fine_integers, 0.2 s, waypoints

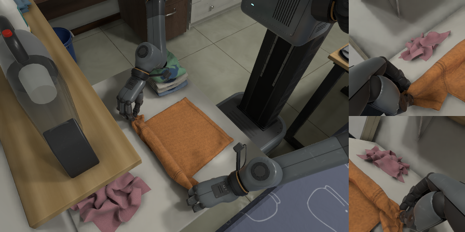R 653 -72 778, 21 21 -95, 93 27 27, 0, tips 17 42 122, 24 57 124, 6 56 124, -13 51 120. L 645 287 769, 20 -21 -96, -94 23 -25, 0, tips 17 -43 121, 24 -57 124, 6 -56 124, -13 -52 121. Base. Camera 827 426 1496, -33 -47 -82, -81 58 0
65316,-7185,77800,18146,24648,4678,0,1731,4163,12166,2435,5652,12425,560,5579,12448,-1296,5130,12046,64534,28654,76944,-18741,24360,-4506,0,1696,-4305,12126,2445,-5750,12429,560,-5589,12377,-1303,-5227,12115,0,0,0

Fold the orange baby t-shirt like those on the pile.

64831,-7193,77881,18149,24645,4672,0,1866,5172,11767,2343,4925,12167,560,5252,12203,-1304,5123,12047,64049,28648,77123,-18742,24357,-4503,2,1832,-5340,11707,2352,-4822,12102,560,-5288,12264,-1312,-5220,12116,-10,0,-2
